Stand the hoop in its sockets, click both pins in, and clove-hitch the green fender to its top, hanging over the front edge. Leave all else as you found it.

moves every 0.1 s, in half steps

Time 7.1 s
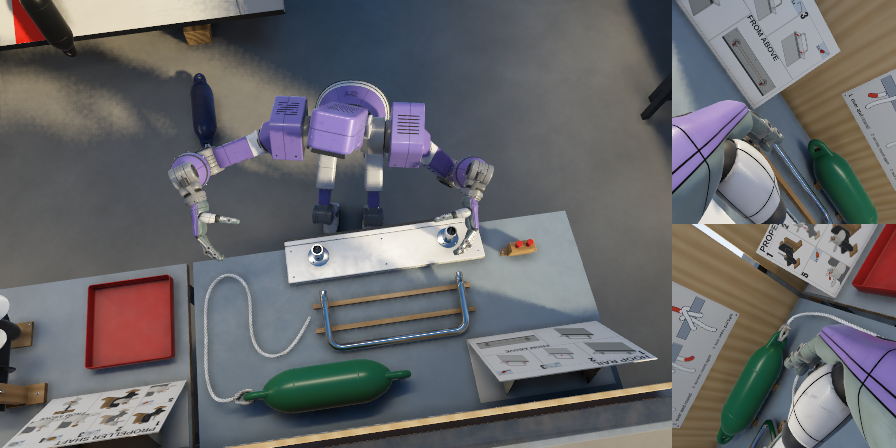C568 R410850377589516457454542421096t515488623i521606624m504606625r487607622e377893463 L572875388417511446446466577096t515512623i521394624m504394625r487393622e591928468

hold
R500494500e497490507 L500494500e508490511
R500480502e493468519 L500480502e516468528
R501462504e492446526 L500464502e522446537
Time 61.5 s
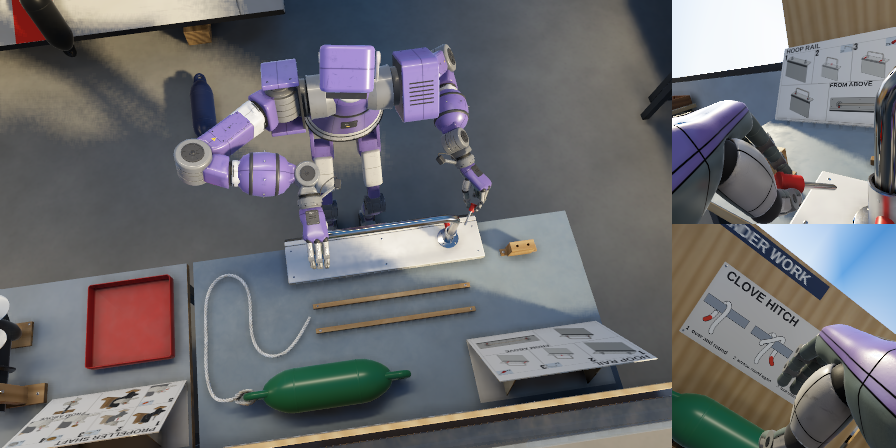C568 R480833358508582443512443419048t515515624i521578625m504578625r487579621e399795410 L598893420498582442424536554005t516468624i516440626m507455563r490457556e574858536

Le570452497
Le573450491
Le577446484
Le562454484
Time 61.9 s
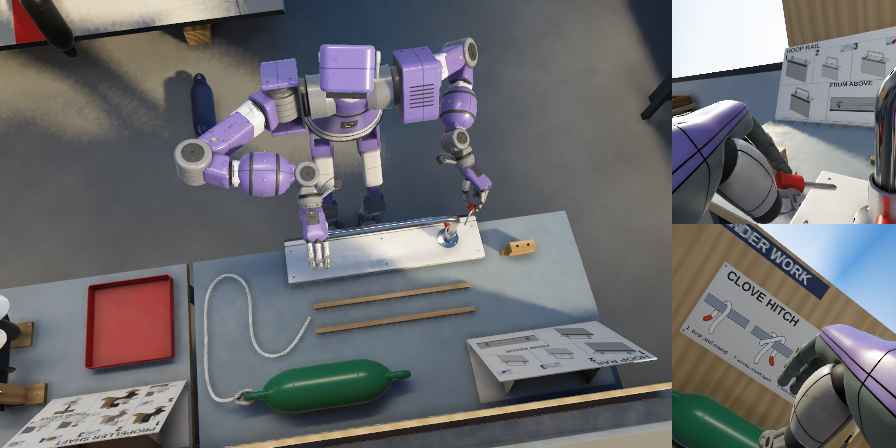C568 R480833358508582443512443419048t515515624i521578625m504578625r487579621e399795410 L598893420498582443424536554005t516468624i516440626m507455563r490457556e589847534

hold
hold
hold
L485506508493490509500
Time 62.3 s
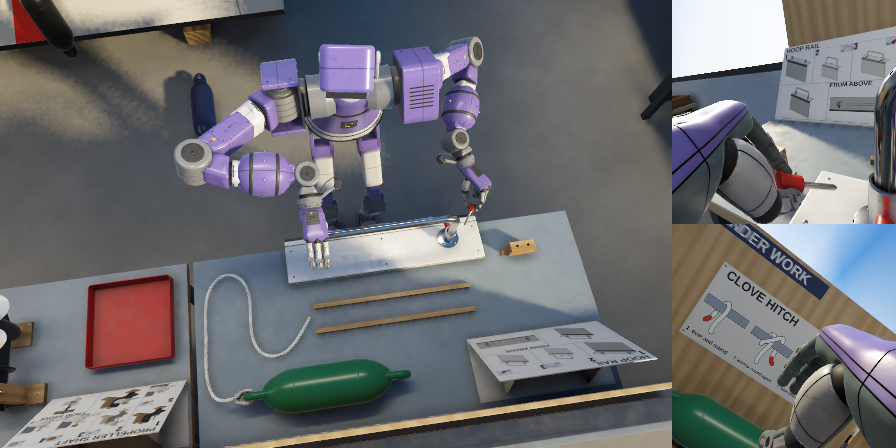C568 R480833358508582443512443419048t515515624i521578625m504578625r487579621e399795410 L598893420498582442424536554005t516468624i516440626m507455563r490457556e593844533

L470512517485480520500
L460514518482474525500e409550528
L462512516482474525500e412542521
L466514513482474525500
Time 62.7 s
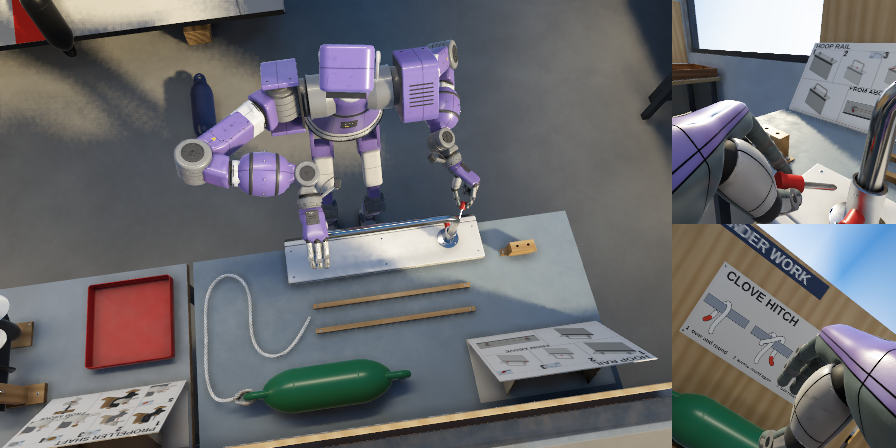C568 R480833358508582443512443419048t515515624i521578625m504578625r487579621e399795410 L591896423496573431410527534005t516468624i516440626m507455563r490457556e576853538

L465514509481476523500
L465514507482474525500
L467512507482476525500e419522500
L467512507482474525500e441514497
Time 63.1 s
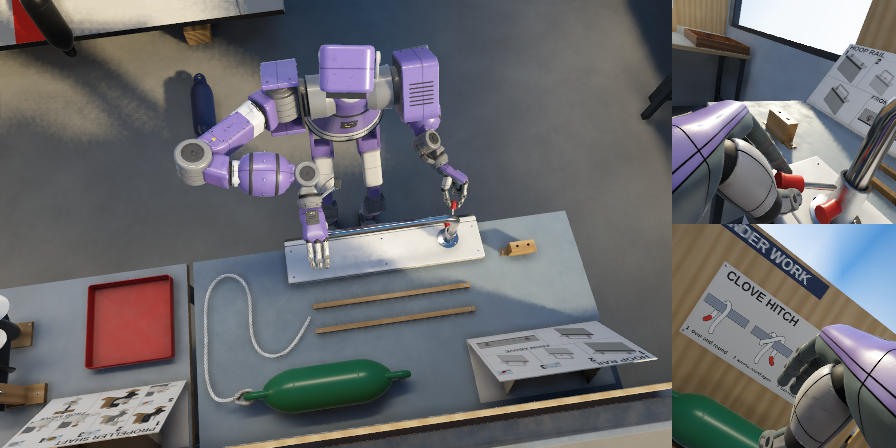C568 R480833358508582443512443419048t515515624i521578625m504578625r487579621e399795410 L583898424497562421402513514005t516468624i516440626m507455563r490457556e556860539

L467514507482474525500e457508498
L465514507482474525500e467506497
L465514507484476525500e475506496
L467512507484476525500e481506495
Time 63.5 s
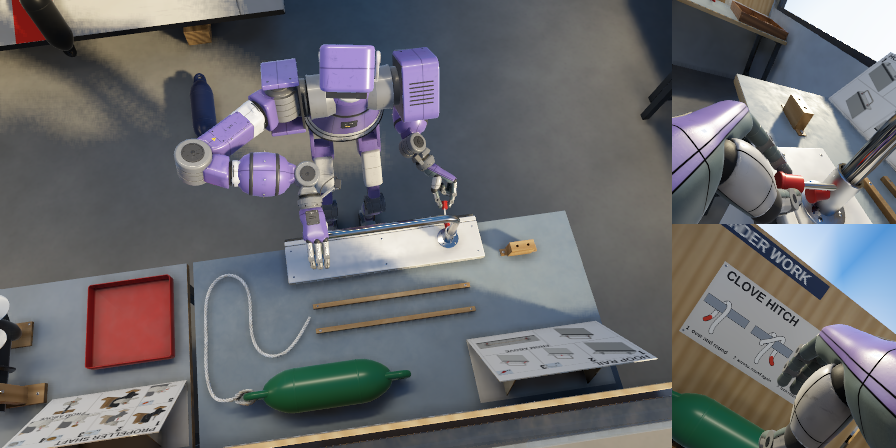C568 R480833358508582443512443419048t515515624i521578625m504578625r487579621e399795410 L576900425502551414400495494005t516468624i516440626m507455563r490457556e548862538

L469510507483476523500e487508494
L480506503490486514500e493506495
L492504501t502490498i502512496e500502498
Le502498500
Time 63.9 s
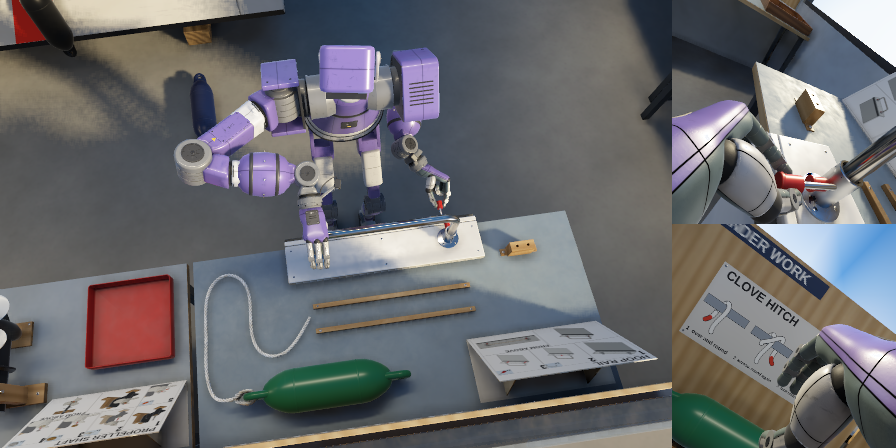C568 R480833358508582443512443419048t515515624i521578625m504578625r487579621e399795410 L573901426506546411402486486005t516468624i516440626m507455563r490457556e546863538

L500500500500500500500
hold
hold
Le520502499
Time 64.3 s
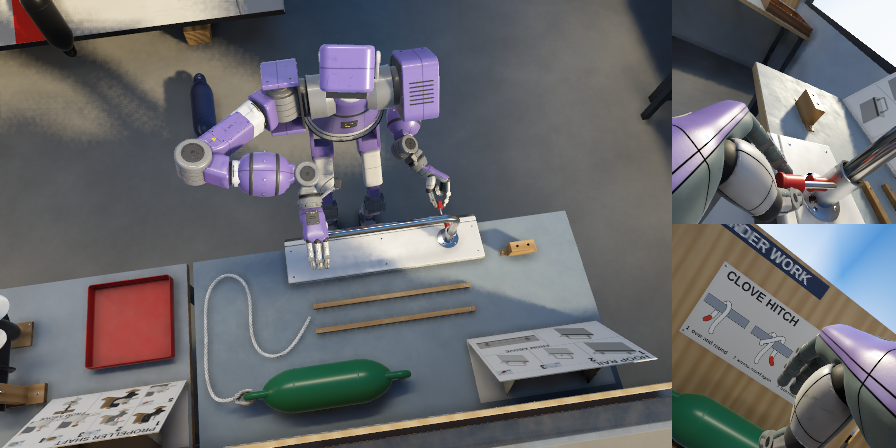C568 R480833358508582443512443419048t515515624i521578625m504578625r487579621e399795410 L573901426506546411402486486006t517468624i517440626m507455563r490457556e546863538

L500500500e534502497
Le524500498
hold
hold
hold
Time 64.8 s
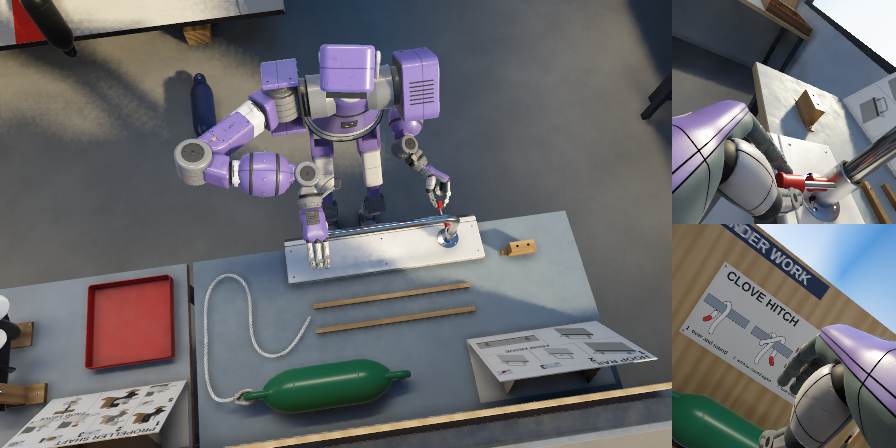C568 R480833358508582443512443419048t515515624i521578625m504578625r487579621e399795410 L573901426506546411402486486006t517468624i517440626m507455563r490457556e550863537

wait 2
B500499500
B500496500
B499493500
B499489500
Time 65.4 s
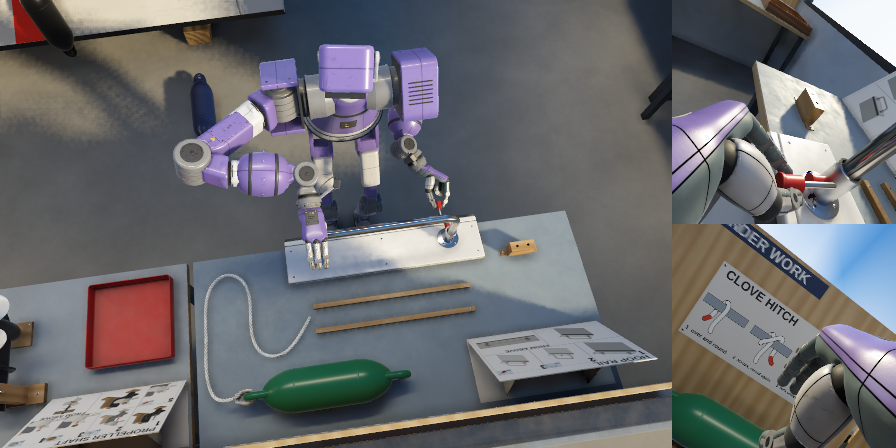C568 R479833358508582443512443419048t515515624i521578625m504578625r487579621e397795410 L572901426506546411402486486006t517468624i517440626m507455563r490457556e549863537

B499486500
B499483500
B498480500
B498477500
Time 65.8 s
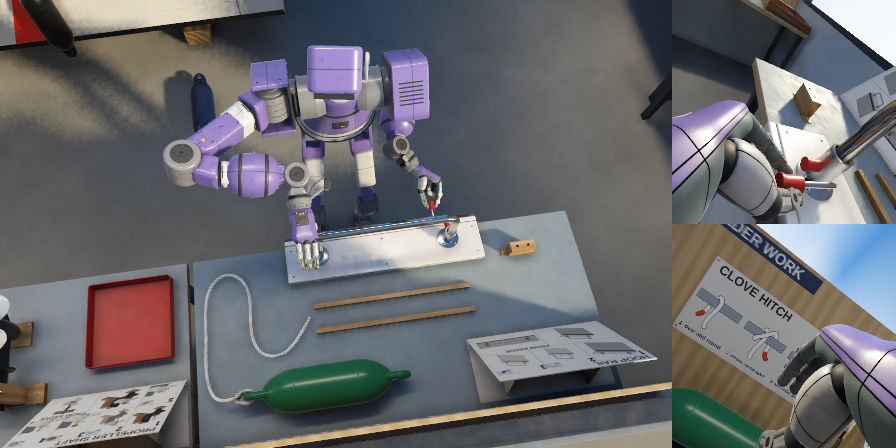C568 R473833357508582443512443419048t515515624i521578625m504578625r487579621e390795410 L566901425506546411402486486006t517468624i517440626m507455563r490457556e542863537

B498474500
B497472500
B497470500
B497468500
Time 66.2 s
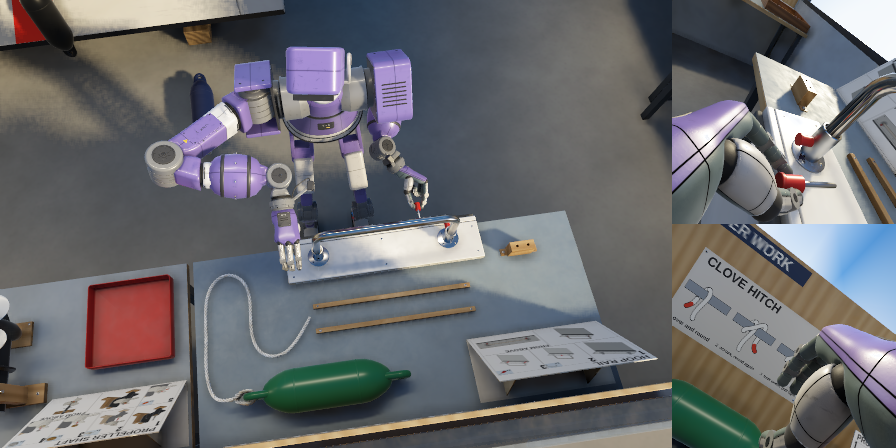C568 R460833357508582443512443419048t515515624i521578625m504578625r487579621e379795409 L553901425506546411402486486006t517468624i517440626m507455563r490457556e530863536

B497466500
B497464500
B497462500
B497461500
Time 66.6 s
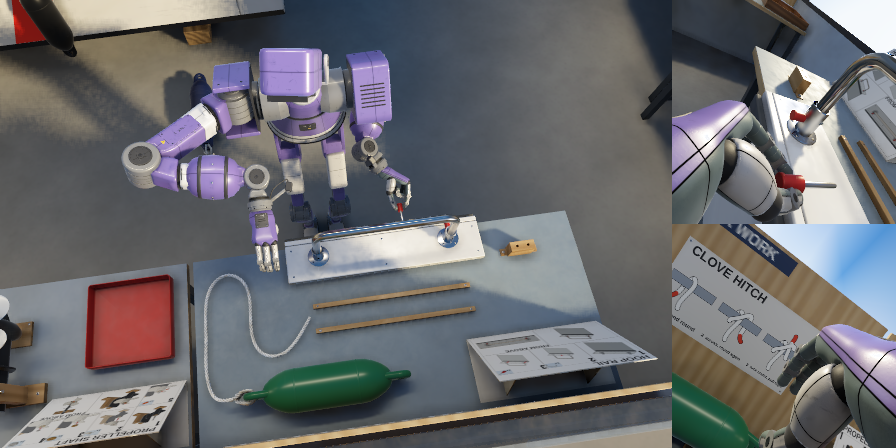C568 R448833356508582443512443419048t515515624i521578625m504578625r487579621e364795408 L540901424506546411402486486006t517468624i517440626m507455563r490457556e515863536

B497461500
B497460500
B497460500
B496459500
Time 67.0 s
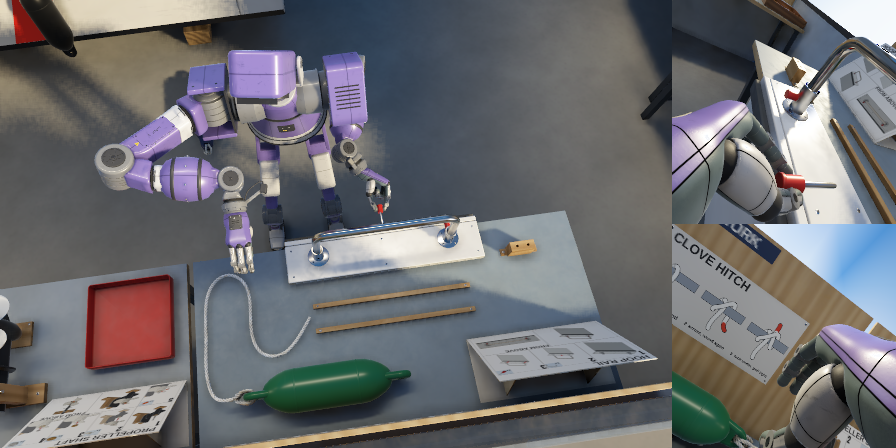C568 R429833355508582443512443419048t515515624i521578625m504578625r487579621e347795407 L521901423506546411402486486006t517468624i517440626m507455563r490457556e498863535

B496458500
B497459499
B497461499
B497462500
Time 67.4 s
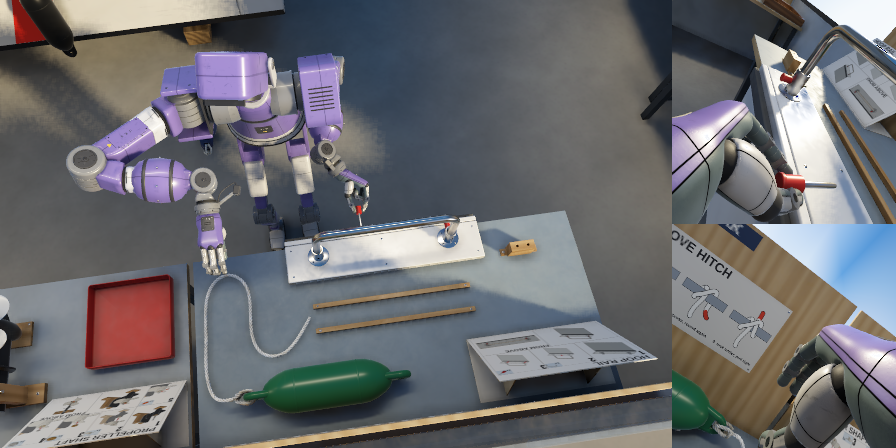C568 R413833354508582443511443419048t515515624i521578625m504578625r487579621e330795407 L505901422506546411402487486006t517468624i517440626m507455563r490457556e481863533

B497463501
B497465500
B497467500
B497468500
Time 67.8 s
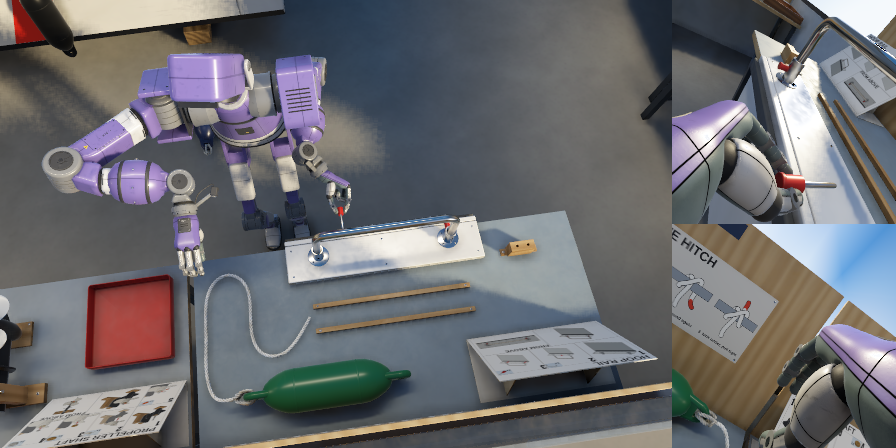C568 R396833353508582443512443419048t515515624i521578625m504578625r487579621e314795406 L489901421506546411402486486006t517468624i517440626m507455563r490457556e466863533

B498470500
B498473500
B498476500
B498478500
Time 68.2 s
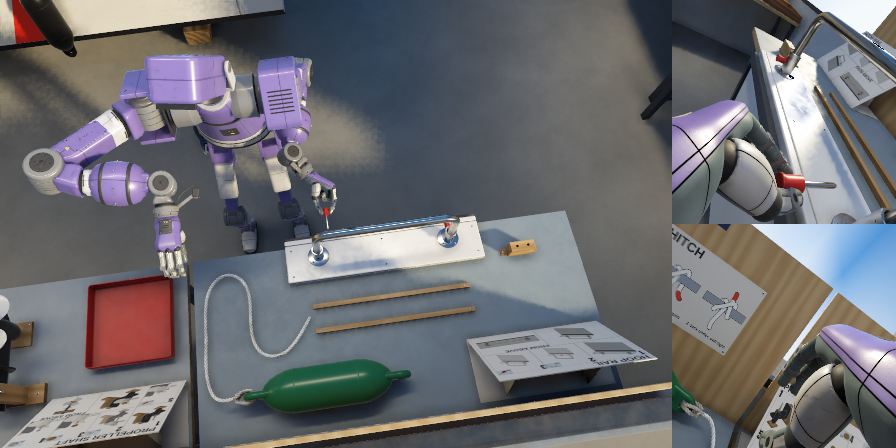C568 R384833353508582443512443419048t515515624i521578625m504578625r487579621e303795405 L477901421506546411402487486006t517468624i517440626m507455563r490457556e454863532

B498481500
Lt500489497i501512496 B499485500
B499488500
B499491500
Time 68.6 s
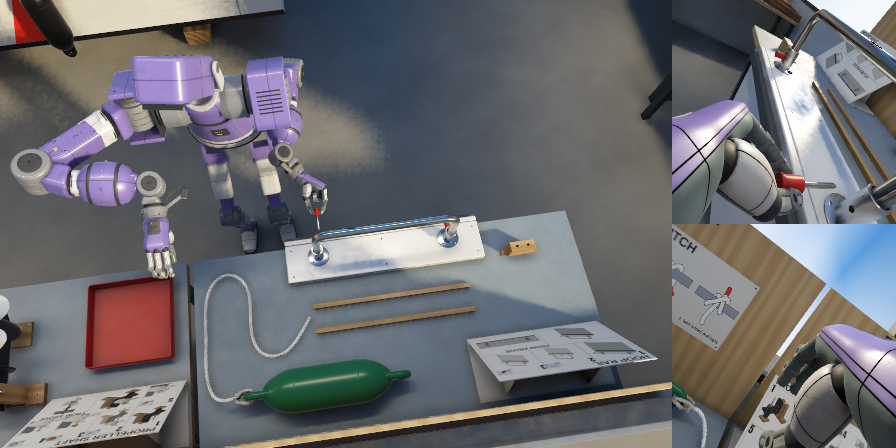C568 R377833352508582443512443419048t515515624i521578625m504578625r487579621e296795405 L470901420506546411402487486005t516468624i516440626m507455563r490457556e448863532

B499494500
hold
hold
hold
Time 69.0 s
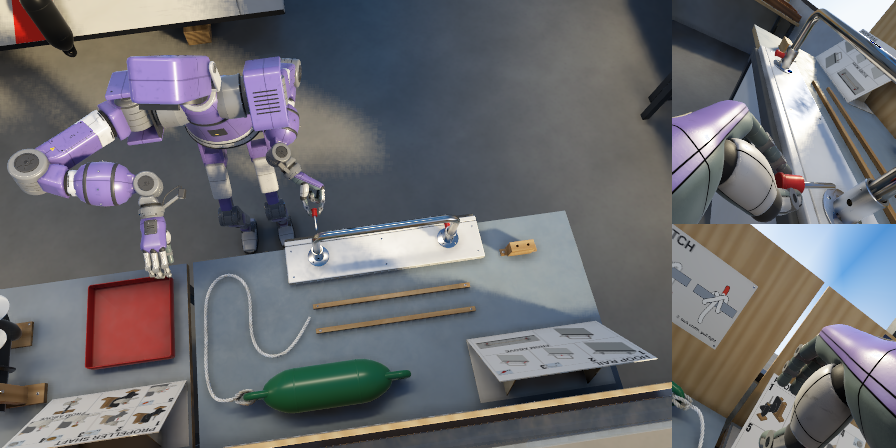C568 R376833352508582443512443419048t515515624i521578625m504578625r487579621e294795405 L469901420506546411402486486005t516468624i516440625m507455563r490457556e446863532

L500506488
L499512478502500500500
L498514472504500501500
L500514474
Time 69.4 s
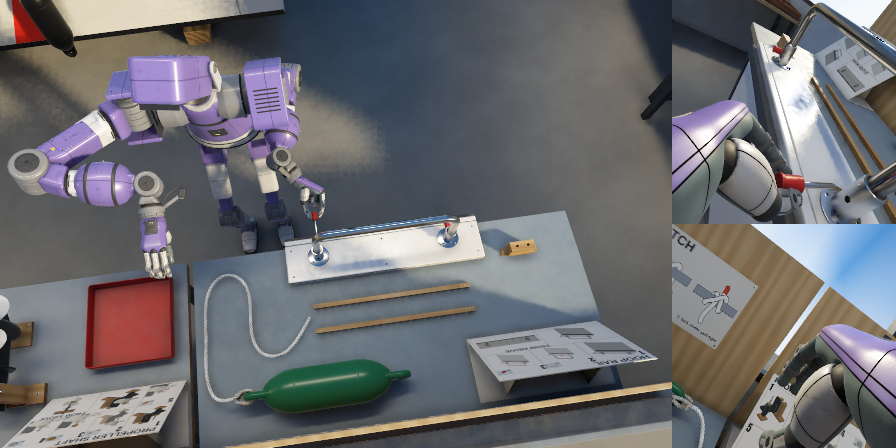C568 R376833352508582443512443419048t515515624i521578625m504578625r487579621e295795405 L469903417506547412402486486005t516468624i516440625m507455563r490457556e446866528

L500514472502498502500e518526469
L500514472502498502500e531526467
L500514472504500499500e523524468
L500512474504500499500e510520472
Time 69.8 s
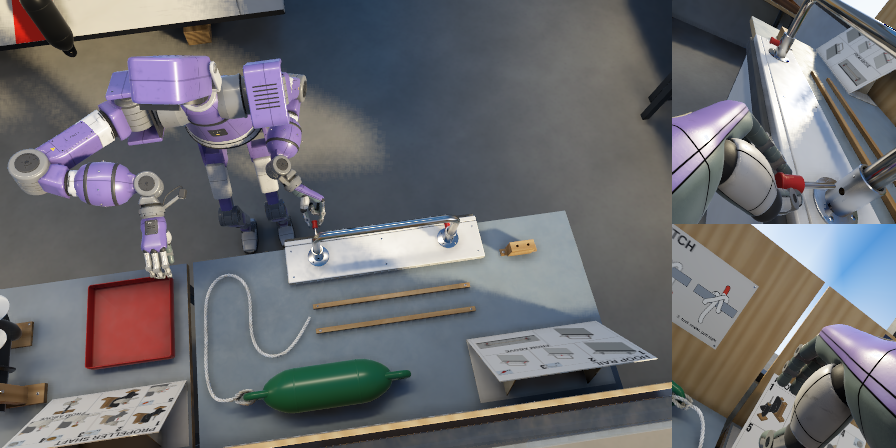C568 R376833352508582443512443419048t515515624i521578625m504578625r487579621e295795405 L469906411506549413402486485005t516468624i516440625m507455563r490457556e450872522

L500508484
hold
hold
hold
L501500496
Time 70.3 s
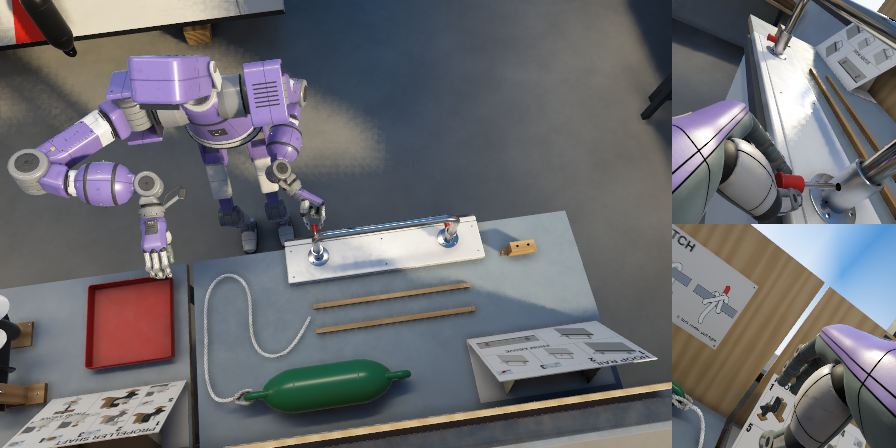C568 R376833352508582443512443419048t515515624i521578625m504578625r487579621e295795405 L469908409507550413402486485005t516468624i516440625m507455563r490457556e450873519

L500500490
L502500488
L502500488
L502500484
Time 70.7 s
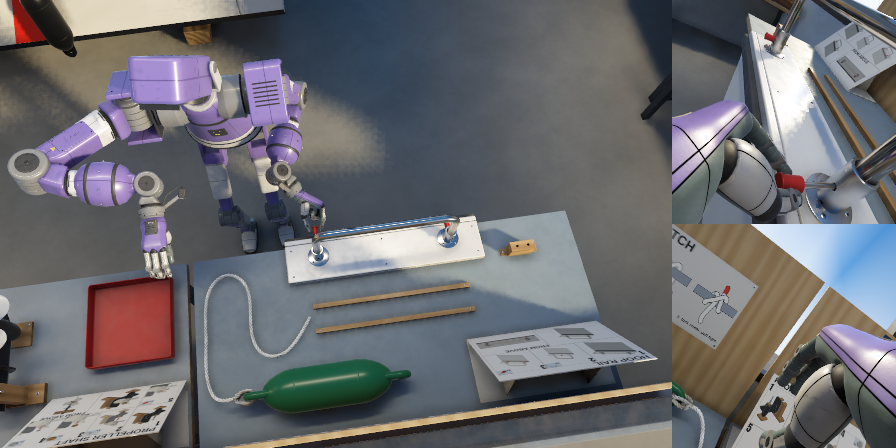C568 R376833352508582443512443419048t515515624i521578625m504578625r487579621e295795405 L469908406507550413402486485005t516468624i516440625m507455563r490457556e450875517

L502500484
L500500490
hold
hold
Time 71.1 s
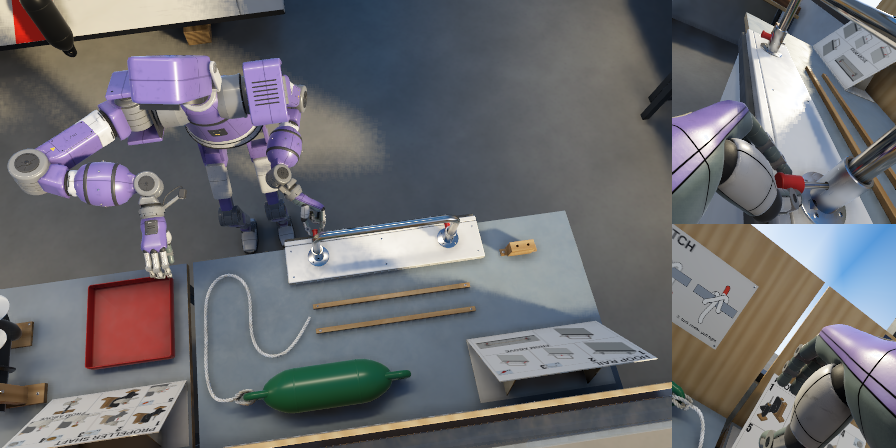C568 R376833352508582443512443419048t515515624i521578625m504578625r487579621e295795405 L469908404507550413402486485005t516468624i516440625m507455563r490457556e450876515

hold
L502500490t502478492i504522491m500500501r500500501
L503500479t504465483i507535481
L503500477t506458477i507541474e513512478
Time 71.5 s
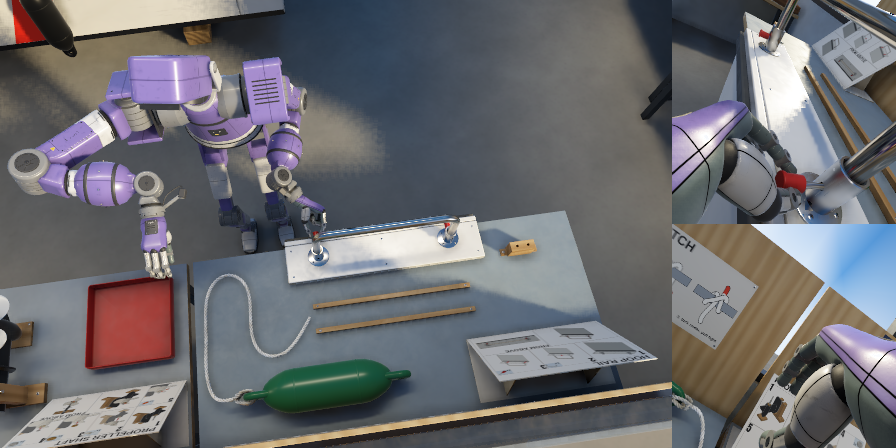C568 R376833352508582443512443419048t515515624i521578625m504578625r487579621e295795405 L470908402507550413402486484004t515467624i519441626m507455564r490457557e450877513

L501500480i503541473e521510479
L501500482t507459477i507542473m500500499r500500499e517510479
L503498477i509542473e507510479
L502498473t509461478e503510477
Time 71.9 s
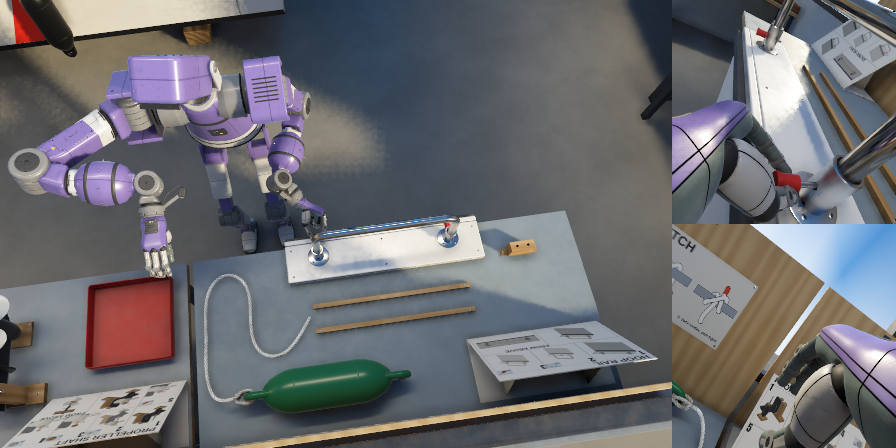C568 R376833353508582443512443419048t515515624i521578625m504578625r487579621e295795405 L470908400507550414402486484002t513465623i516439626m507455563r490457556e452879510

L503498469e502512475
L503500465t509461478e502514471
L503502469e504512473
L504500471e510510474
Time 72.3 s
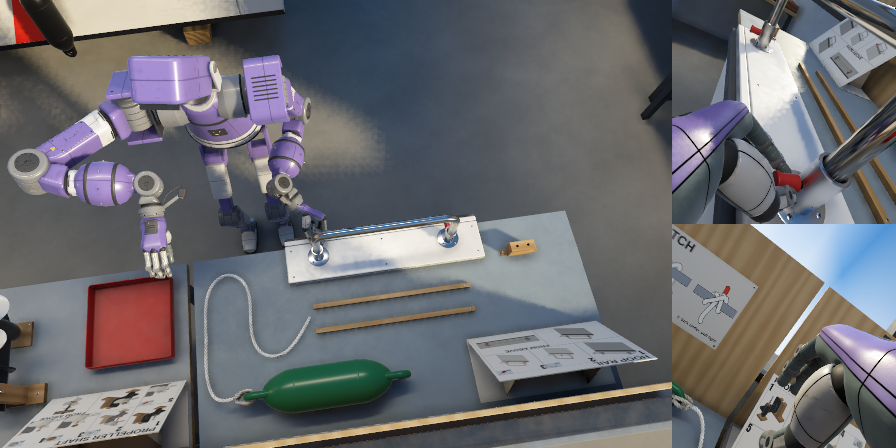C568 R376833353508582443512443419048t515515624i521578625m504578625r487579621e295795405 L470908395507550414402486484002t513465623i515439625m507455563r490457556e453881506

L504500473e516508475
Le513506482
hold
hold
hold
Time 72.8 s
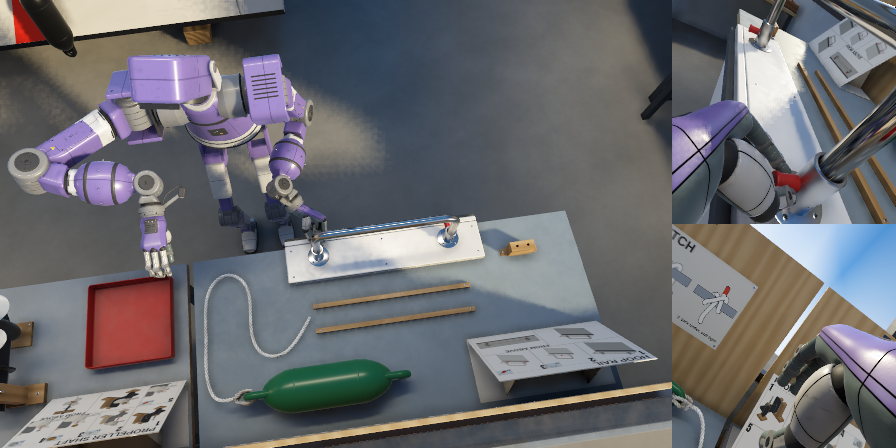C568 R376833353508582443512443419048t515515624i521578625m504578625r487579621e295795405 L470907394507550414402486484002t512464623i515439625m507455563r490457556e455881504

R513512464500504500500t500503500i500499500r500498500 L503502491
R524522432500508500500t500510499i500495500m500497500 L502500500t506469486i507534483
R532528416500508500500t500504500i500498500m500499500r500499500e552508458 L502502500t502489496i502513496
R530524419498508500500t499498500i500500501e549502462 Lt499500500i500499500
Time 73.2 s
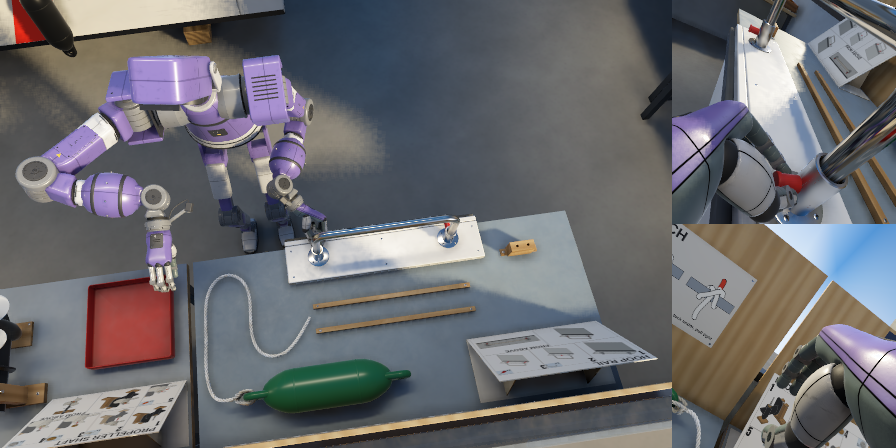C568 R379836344506582443509443418040t516521624i521575625m504577625r487577621e301796399 L471907394507550414402486484003t512465623i515440625m507455563r490457556e455881505

R526522421498510500500i500502500 Lt499500500i500498500
R528526419500510500500 L500500502t500501500i500498500
R528524419500508500500e558514467 L497496523t500501499i500498500
R528524421498508500500e560516469 L495494547t500505500i499495500m500500502r500501502
